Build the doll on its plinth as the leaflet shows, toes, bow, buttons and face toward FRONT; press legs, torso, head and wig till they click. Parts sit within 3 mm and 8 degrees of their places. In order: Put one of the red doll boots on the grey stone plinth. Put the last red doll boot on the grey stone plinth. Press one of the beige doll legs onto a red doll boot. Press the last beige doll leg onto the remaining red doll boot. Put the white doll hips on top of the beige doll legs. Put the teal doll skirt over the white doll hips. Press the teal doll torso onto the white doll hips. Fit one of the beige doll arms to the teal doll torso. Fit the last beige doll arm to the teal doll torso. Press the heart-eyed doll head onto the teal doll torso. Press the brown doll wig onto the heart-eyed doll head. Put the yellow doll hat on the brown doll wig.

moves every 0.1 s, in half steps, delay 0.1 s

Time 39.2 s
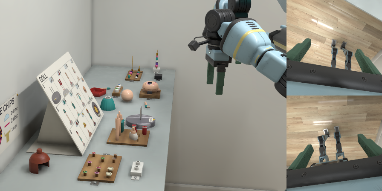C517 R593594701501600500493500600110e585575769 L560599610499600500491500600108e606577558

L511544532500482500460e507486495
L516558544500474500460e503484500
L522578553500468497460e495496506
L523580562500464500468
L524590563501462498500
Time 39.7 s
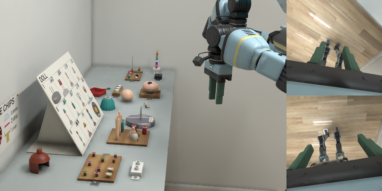C517 R593594701501600500493500600110e585575769 L564615621500600499469501595036e606574559

L523586562501462498500
L520578555500466500500
L520568549502472501500
L513548536502480501500
L508530522500486500500
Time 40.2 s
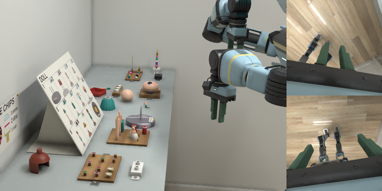C517 R593594701501600500493500600110e585575769 L570636636500600500441500581025e600584565

L504514511
hold
hold
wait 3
B506500498
B517499493
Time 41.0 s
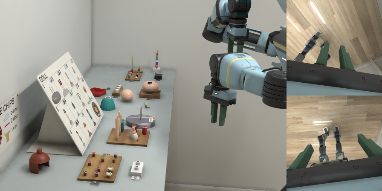C517 R593594701501600500493500600110e585575769 L570639638500600500438500578025e599586567

B530498488
B541497484
B550497481
B556497478
B560496476
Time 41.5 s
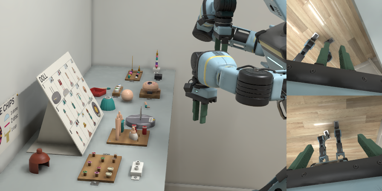C517 R577594705501600500498500600110e572575773 L551639643500600500442500581025e576586571

B562495475
B562495475
B560496476
B554497479
B547497482
